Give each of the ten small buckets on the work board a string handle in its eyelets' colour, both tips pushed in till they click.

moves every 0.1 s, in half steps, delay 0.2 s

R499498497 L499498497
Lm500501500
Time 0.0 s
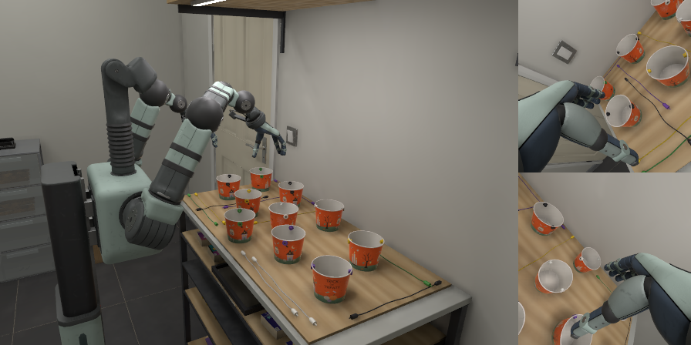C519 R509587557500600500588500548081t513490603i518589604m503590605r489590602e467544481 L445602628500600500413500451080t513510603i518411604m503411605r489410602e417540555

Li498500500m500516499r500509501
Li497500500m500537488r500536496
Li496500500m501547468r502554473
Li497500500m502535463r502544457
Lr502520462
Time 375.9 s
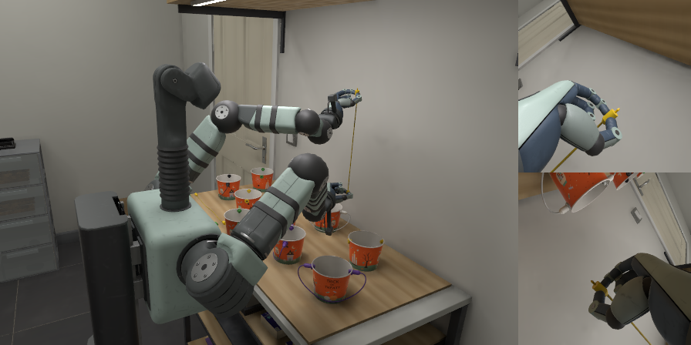C519 R576614541594493532468498595002t515528590i516547591m506538553r491536547e527568448 L574535540591467523531521407001t516472590i517454591m506462553r492464547e478550512

hold
hold
hold
Ri502489493
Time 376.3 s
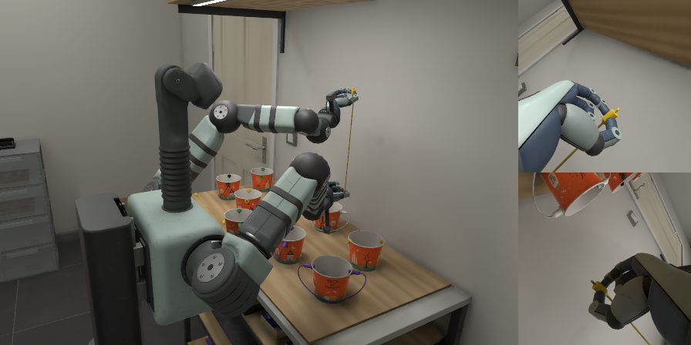C519 R575614543594492534466498594002t515528590i516547591m506538553r491536547e528568449 L573535542591467525533521408001t516472590i517454591m506462553r492464547e477550511

hold
hold
hold
hold
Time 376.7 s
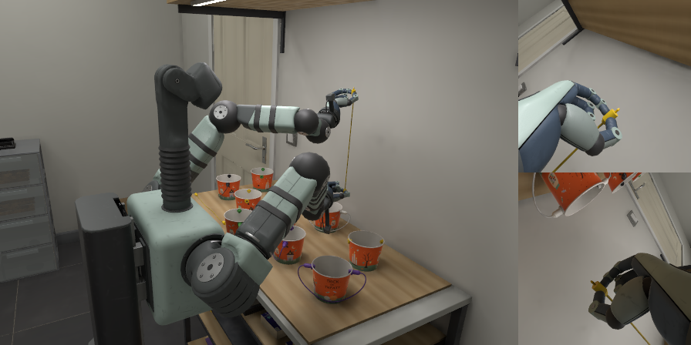C519 R575614543594492534466498594002t515528590i517546591m506538553r491536547e528568449 L573535542591467525533521408001t517472590i517454591m506462553r492464547e477550511

hold
hold
R492488485501494507500t502512495i501488492 L502512501496504507500t502488494i502513491
R485476472501488516500t503515493i502485490 L505526507495510515500t502485492i502515489
R480464459502484523500i502485489 L508536511491514522500
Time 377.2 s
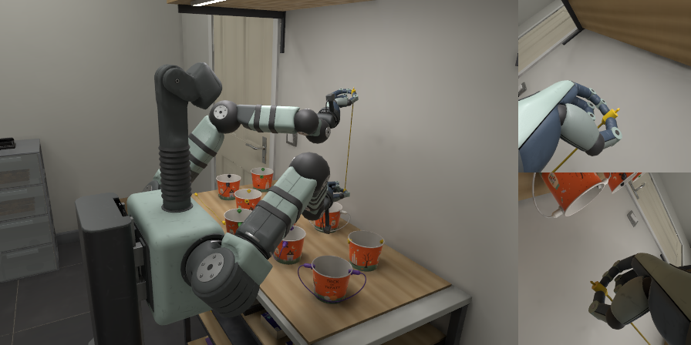C519 R575614543594492534466498594002t515528590i517546591m506538553r491536547e528568449 L573535542591467525533521408001t516472590i517454591m506462553r492464547e477550511

R477460453504480529500t503516492i503484489 L509546513488516528500t502484492
R480460447502480532500 L510554512487518531500i503515489
R486464448501482534500 L510558512486518533500
R490468453501484534500 L508560511486516533500
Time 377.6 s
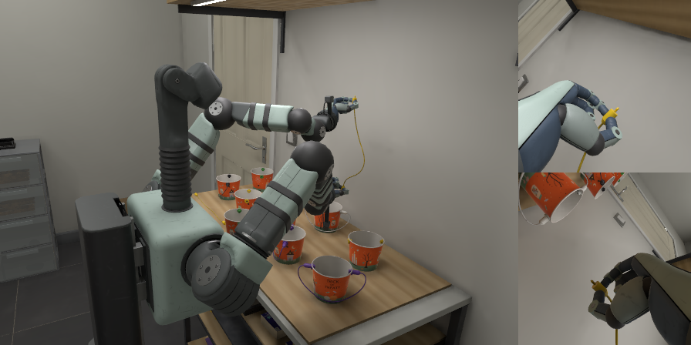C519 R571609538590504543458492590001t515528590i516546591m506538553r491536547e528558438 L575542544596479520524519405001t517472590i516454591m506462553r492464547e472548517

R497472453501486534500 L507562508486516533500
R500476455499490533500 L504566504484516532500
R505480458497492532500 L502566501484514532500
R512484459496494534500e519502445 L498568499484514532500
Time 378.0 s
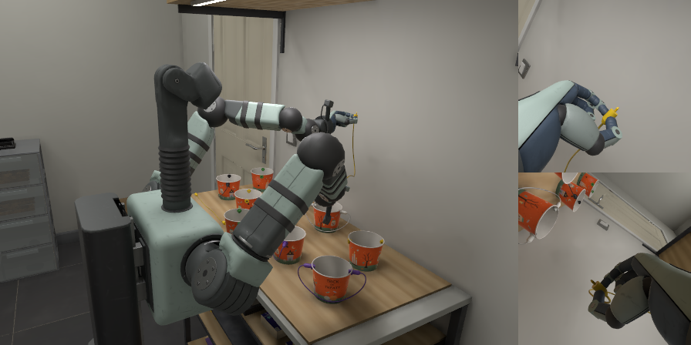C519 R568602527579527555449478584001t515528590i516546592m506538553r491536547e530551423 L577557547599507507506511401001t517472590i516454591m506462553r492464547e467548524

R518490460496498534500e521506450 L496568496481514533500
R525496463495500533500 L494572490481512533500
R530502468493502532500 L494570486481510533500
R535508471492504534500 L491572482481510533500
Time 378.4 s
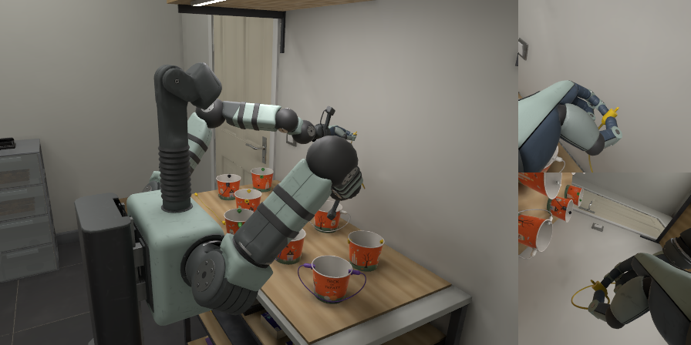C519 R570600519569544557452469582001t515528590i516546592m506538553r491536547e533550411 L578571547596527496496501400001t517472590i516454591m506462553r492464547e465550529

R539512472492506534500 L488572479481510533500t500484493i503516489
R542518474491506531500 L488572471481510533500
R546524476491506531500 L486572466481510533500
R549530478490508533500 L484572461483508534500
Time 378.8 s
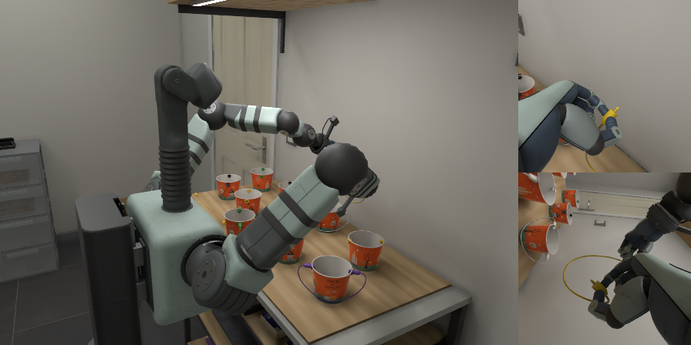C519 R578602512555565553463462585001t515528590i516546592m506538553r491536547e536552406 L576589543584550482489483402001t517472590i516454591m506462553r492464547e466552531

R553532480491508531500 L483570458483508534500
R554536482493508532500 L486568453483510534500
R553540484493508532500 L486564448483510534500
R549542487493508532500 L485562441483510534500
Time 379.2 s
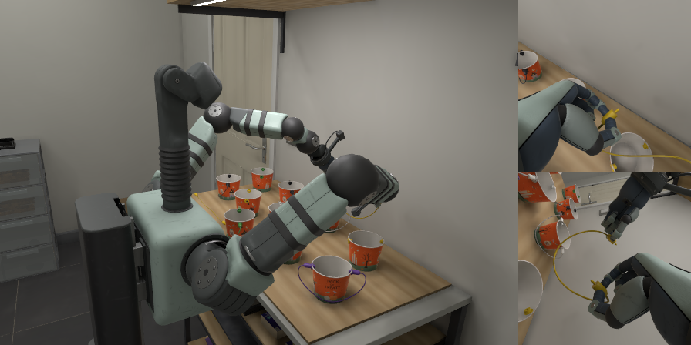C519 R586607508543578546475461589001t516528590i516546592m506538553r491536547e542558406 L573603535571564471489469406001t516471591i516453592m506462553r492464547e471554530

R549544487494508530500 L485560436483510534500
R549548487496506530500 L486556435483512534500
R548550488500504531500 L488554431485514535500
R543550490500504531500 L489550428486514533500
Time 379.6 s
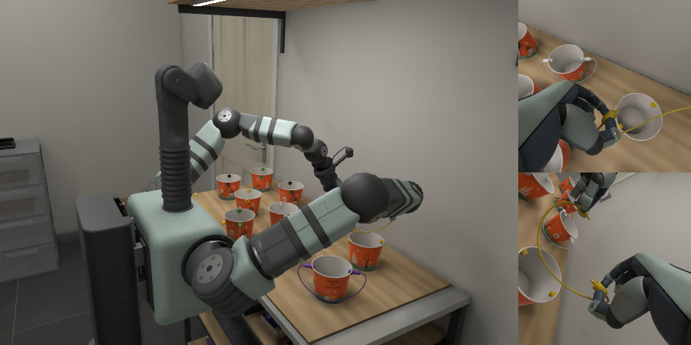C519 R599618504523589539491462592001t516528590i516546592m506538553r491536547e549567409 L570619522548575456493453412001t516471591i516453592m506462553r492464547e478558526

R538550490501502530500 L492544427487512531500
R529542492504502524500t501516493i504484488 L491534437487510525500
R520532492503502517500 L493524452490510520500t502485491i504517487
R508514497502500510500 L493512474495506511500
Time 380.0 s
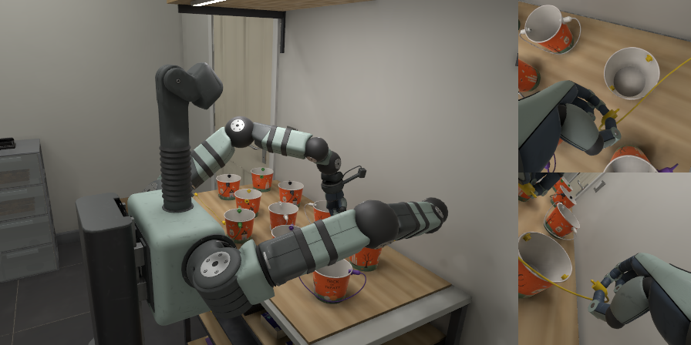C519 R608629502503592538502462592001t516528590i516546592m506538553r491536547e556583413 L567630506525579443498442418001t516471591i516453592m506462553r492464547e488563518

R497502501501500503500
L495500502
hold
hold
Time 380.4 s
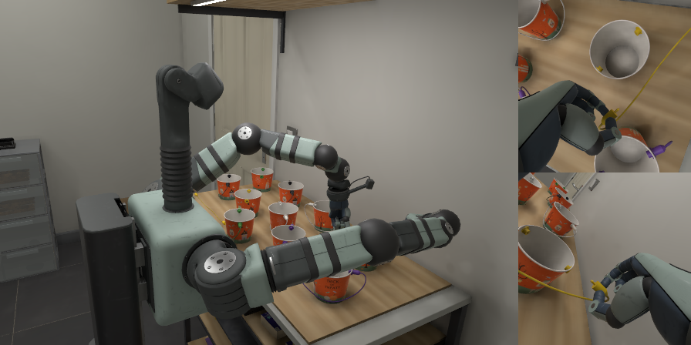C519 R612634501495592539506461592001t515529590i516546592m506538553r491536547e557592416 L567633499515578439500438421001t516472591i516454592m506462553r492464547e492565513

hold
L496500503
R495498502 L496500503
L496500503
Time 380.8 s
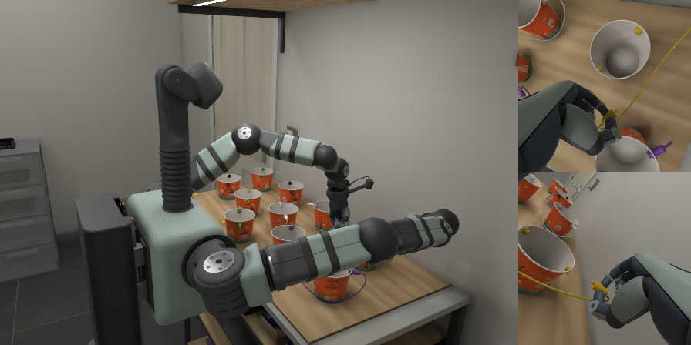C519 R611633501495592539506461592001t515529590i516546592m506538553r491536547e557592416 L567633500515578439500438421001t516472591i516454592m506462553r492464547e492565513

hold
hold
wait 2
R492516512 L492518516499496497500
R488534528501504498500 L489536530501494494500
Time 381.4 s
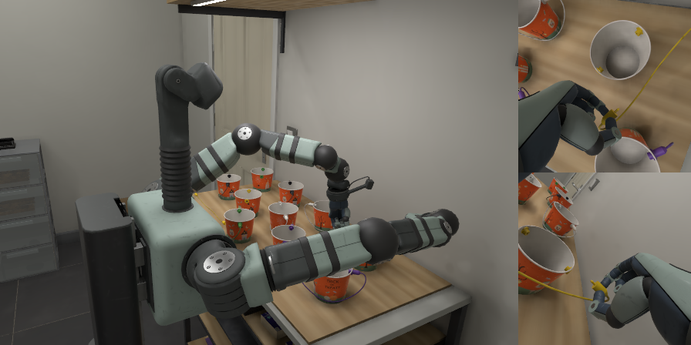C519 R611633501495592539506461592001t515528590i516546592m506538553r491536547e557592416 L567634500515578439500438421001t516472591i516454592m506462553r492464547e492565513

R487548543 L488550546500492491500
R488550550499504497500 L489554553500492491500
R490544551 L495548555500494496500
R493532550 L498536553501496498500
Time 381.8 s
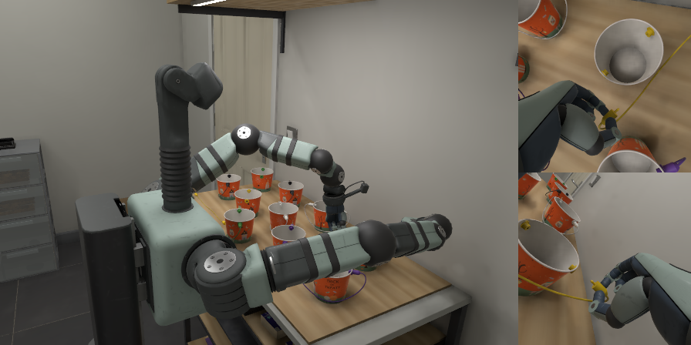C519 R610640506496592540507460592001t515528590i516546592m506538553r491536547e557595420 L566640505520577440500439421001t516472591i516454592m506462553r492464547e490568520

R492522543500502500500 L502522546
R489516535 L504514536
R488504519 L504506520
R491500504 Lt500485492
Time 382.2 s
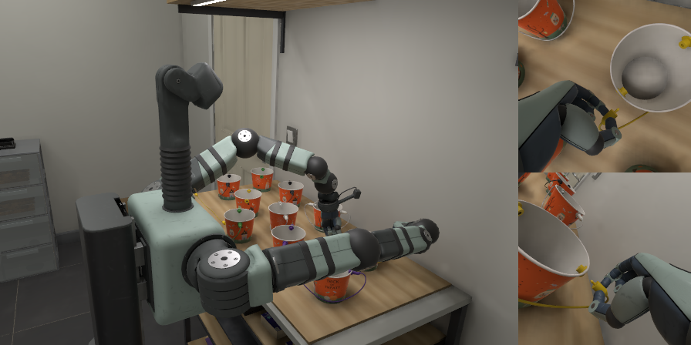C519 R610647516497592539508461592001t515528590i516546592m506538553r491536547e554606431 L566648515523577441501439421001t516472591i516454592m506462553r492464547e490572527

L496498498
L496498498
hold
hold
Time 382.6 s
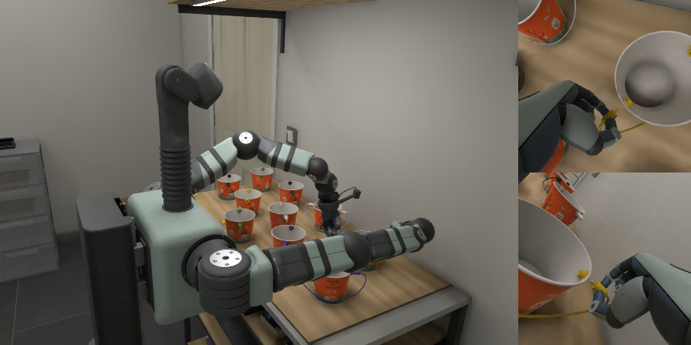C519 R609649520497592539509461592001t515528590i516546592m506538553r491536547e552610436 L566650519523577441501439421001t515472591i515454592m506462553r492464547e490573527

hold
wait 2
R489498495 L502500496501496498500
R484500492 L506500496501492498500
R484498492 L508500497
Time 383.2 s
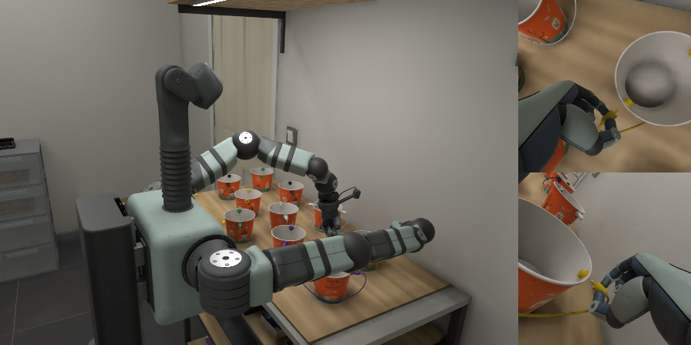C519 R609649520498592539509461592001t515528590i516546592m506538553r491536547e552610436 L566650519524577441501439421001t515472591i515454592m506462553r492464547e490573527

R485498495 L507498499500496500500
R485498499 L507498499
R483498498500498500500 L507498499
R485498499 L505498498
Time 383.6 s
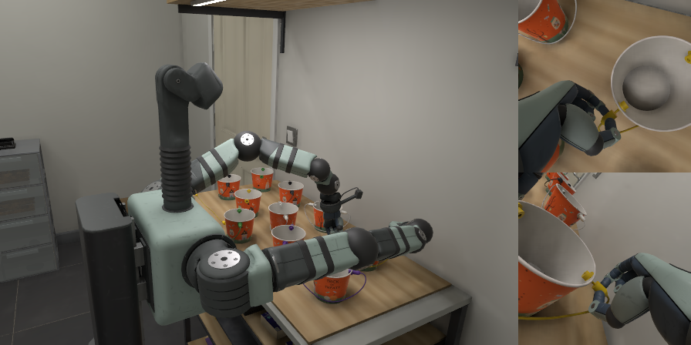C519 R608649519498592539509461592001t515528590i516546592m506538553r491536547e554605431 L569650519526577442504439421001t515472591i515454592m506462553r492464547e491574526

hold
hold
hold
hold
